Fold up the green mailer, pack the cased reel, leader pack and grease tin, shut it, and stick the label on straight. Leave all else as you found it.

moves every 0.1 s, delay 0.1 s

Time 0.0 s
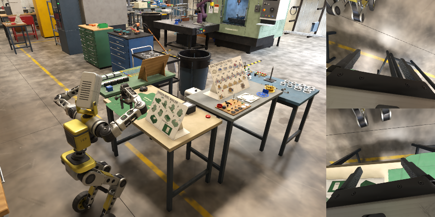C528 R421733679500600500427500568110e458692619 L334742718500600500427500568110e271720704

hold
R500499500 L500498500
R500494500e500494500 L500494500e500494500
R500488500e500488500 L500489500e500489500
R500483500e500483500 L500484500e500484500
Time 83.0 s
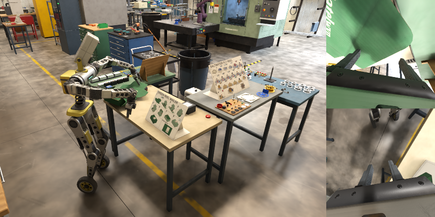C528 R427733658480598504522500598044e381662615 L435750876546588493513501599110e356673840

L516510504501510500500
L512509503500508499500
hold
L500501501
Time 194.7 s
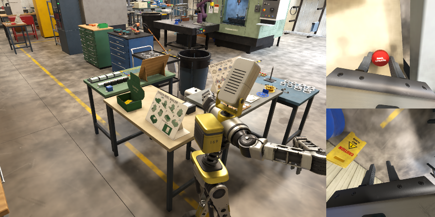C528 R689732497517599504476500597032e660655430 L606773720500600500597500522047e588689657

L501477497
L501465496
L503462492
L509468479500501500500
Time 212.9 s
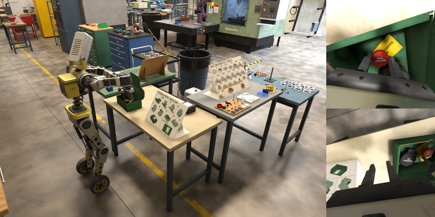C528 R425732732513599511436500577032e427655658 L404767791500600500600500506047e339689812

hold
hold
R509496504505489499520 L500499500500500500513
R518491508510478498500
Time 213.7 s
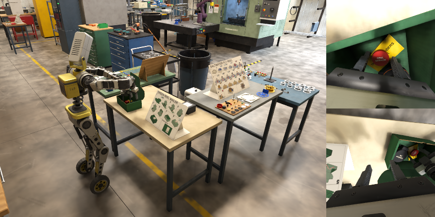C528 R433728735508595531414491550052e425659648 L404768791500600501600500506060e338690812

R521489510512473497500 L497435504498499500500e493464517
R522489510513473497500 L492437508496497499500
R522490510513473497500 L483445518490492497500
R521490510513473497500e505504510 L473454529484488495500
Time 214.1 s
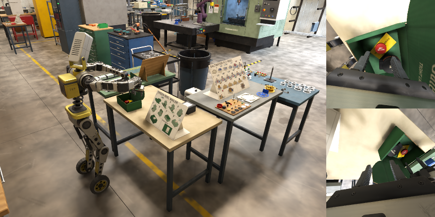C528 R442724740495587549401488512052e424663645 L402744792501600498600499508060e335677819

R520489511513472497500e507504515 L468458536481487494500
R521489512513473497500e510509522 L467459537481487493500
R519494514512473497500 L469460537480486493500
R514501519512475497500 L473463539479485493500
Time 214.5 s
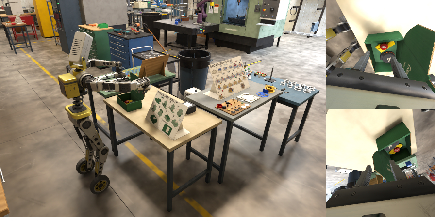C528 R451719745476577559405493471052e427666651 L390724806513596475596494527060e311673832

R501517527508483497500 L490474543479485493500
R490530531504492498500 L511487545479485493500
R490524521 L532505540481487494500
R497510508 L544519530484489495500
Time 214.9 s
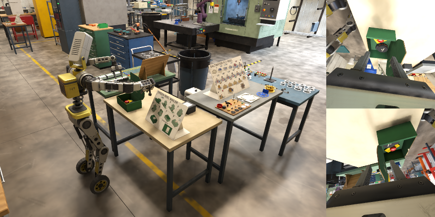C528 R452725755463571560415501447052e430672665 L385713824532582452587495549060e297676836

L545533506490492497500e541518486
R500500499e500497500 L539541485495496498500e532519485
L524531483499498499500e518515490
Le506504497
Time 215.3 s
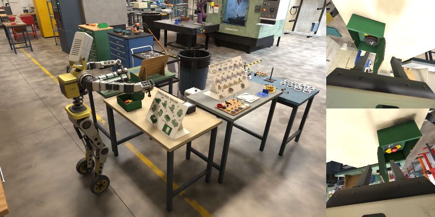C528 R451728757463571560415501447052e430673666 L402724829542571443580500559060e313683831

L501502499
hold
hold
hold
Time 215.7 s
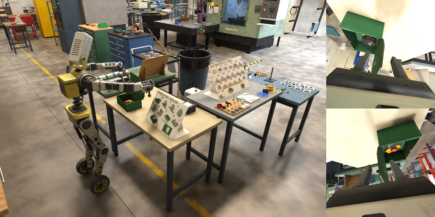C528 R451728757463571560415501447052e430673666 L404727827543571444580499560060e314684830

R500500500500500500460 L500500500500500500460
R500500500500500500460 L500500500500500500460
R500500500500500500460 L500500500500500500460
R500500500500500500483 L500500500500500500475
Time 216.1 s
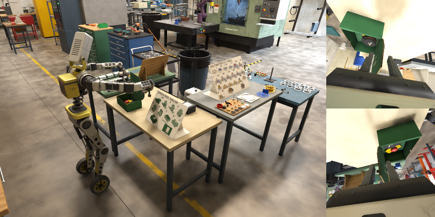C528 R451728757463571560415501447017e430673666 L404728827543571444580499560025e314684830

hold
hold
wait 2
R500500500500501500500 L500500500
R497500498500508500500 L498500499500494500500
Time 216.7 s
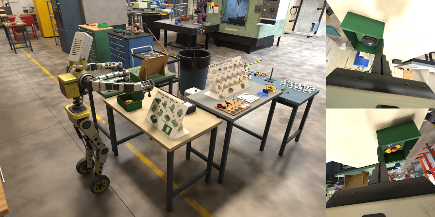C528 R451728757463571560415501447002e430673666 L404728826543571444580499560003e314684830

R492500496500516500500 L495500496500487500500
R489501494500521500500 L492500493500481500500
R488501495500523501500 L492500492500478501500
R488501497499524501500 L492500491500477501500
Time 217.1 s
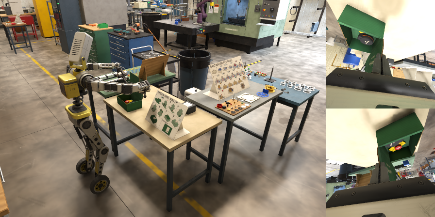C528 R448728755479571567405501469002e429671657 L402728824553571454566499575003e305685833

R488501498499523501500e494481485 L493501490500476501500
R489501499499521501500e496479492 L494500490500479501500
R491501499499518501500e498481499 L496500492499482501500
R492501500499516501500e499487502 L497500492499484500500
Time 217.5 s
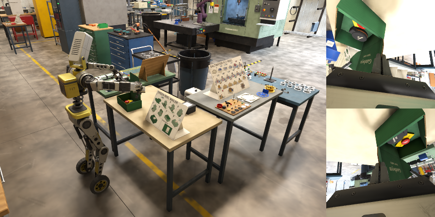C528 R443728754501570571400501501002e426664650 L399728820565571473539499592003e292682836

R491501501499516501500e500495501 L498500492499484500500
R491501502499517501500e501507501 L498500491499483501500
R491501503499518501500e502514500 L498501491499482501500
R490502504500520501500e504514508 L499501489500480500500
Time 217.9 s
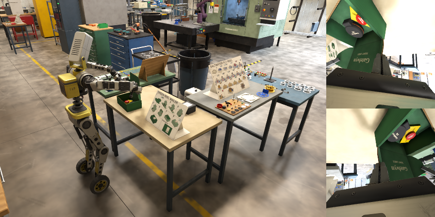C528 R439727755518571568403500525002e426663650 L398728817570571490515499599003e290679836

R489502505500522500500 L500501488500478500500
R489502506500523500500 L500502487500477499500
R489503506501524499500 L500502487500477498500
R488503506502524498500 L501503487500477497500
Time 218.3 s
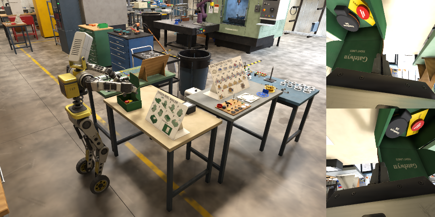C528 R435728756540570560416501555002e428668655 L398728812571569514482499598003e293682835

R489503507503523498500 L502503487501476497500
R490503508503523498500 L503503487501476497500e535515488
R490505507504522497500e503512546 L502504488501478495500
R488509502508515491500 L497508489504485489500
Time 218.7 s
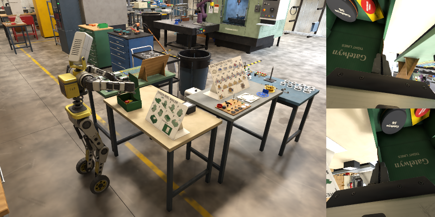C528 R430728759561565545441501580002e431674671 L399729806565565539449499586003e305690832

R487513497511507485500 L491513490509493484500
R487517493512503482500 L488516491511498482500
R488518493512501481500e492530516 L488517492512499481500e490525492
R489520493512500481500e490534514 L489519493512500481500e492524489
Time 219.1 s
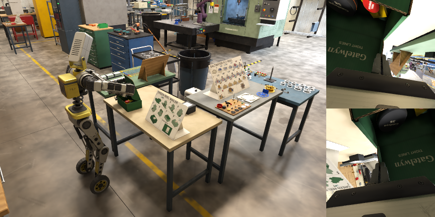C528 R424734758578542547449498586002e430684683 L395734802574542553441502581003e308700827

R491521494512500481500e486542507 L490519494513500481500e494524488
R492522494512500481500e482547500 L492520495513500481500e497525485
R494520495511500483500e481542497 L494518495511500483500e500522484
R496512497506500490500e487525498 L497511497507500490500
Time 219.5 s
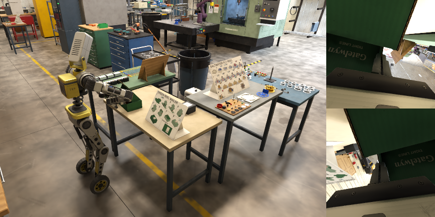C528 R420742755585509552448496585002e424701686 L391743800581509558442503581003e305711822

hold
R500501500500500500500
hold
hold
hold
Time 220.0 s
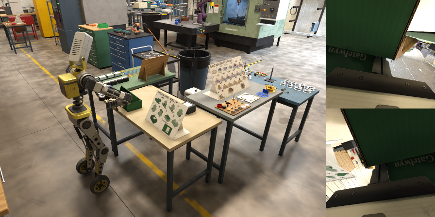C528 R420744755585502552448496585002e421707686 L390744799581502558442503581003e305714819

hold
L501499500
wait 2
R500501500500500500540
R500501500500500500540
R500500500500500500533
hold
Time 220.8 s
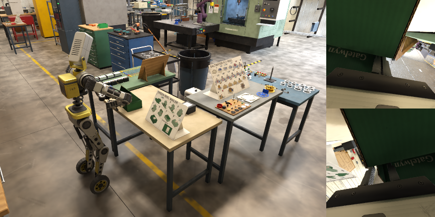C528 R420744755585502552448496585042e421707686 L391744799581503558442503581003e305714819

hold
R490495492501495504500e502499483
R474487479502487511500e504496455
R474485470497482512500e505487435
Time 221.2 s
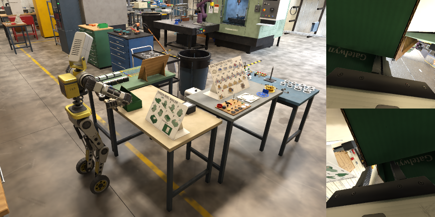C528 R418744754584504554446494584052e421707683 L391744799582503558442503581003e305714819

R488489470489482508500e505473432
R506499475480484501500
R521507481474487494500e501463454
R531510486471490490500e499467464
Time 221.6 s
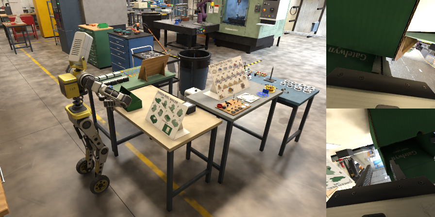C528 R413740741567523571428499569052e423697657 L391744799581503558442503581003e305714819

R535509489470491489500e499470476
R535502494470491489500e501470485
R533492499470490490500e503468493
R528475509473491493500
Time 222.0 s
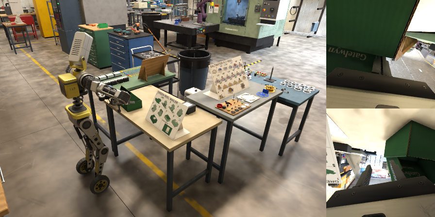C528 R427743737562542566422537550052e423684646 L391744799581503558442503581003e305714819

R520459519479492496500
R512449525483493499500
R508446526486493501500
R505447528486493502500e506458524
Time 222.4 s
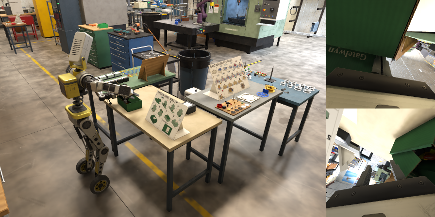C528 R436727744558557558421556525052e426669649 L391744799581503558442503581003e305714819

R501449530485493502500e504454533
R489458533482490503500
R474473535478487504500
R461488535476485505500
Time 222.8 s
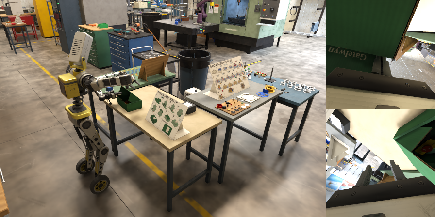C528 R435706757550571550418557502052e427651662 L391744799581502558442503581003e305714819

R453500533475484506500
R450506532475484506500e488482567
R449508532475484506500e483488568
R458511521482488505500e485496551
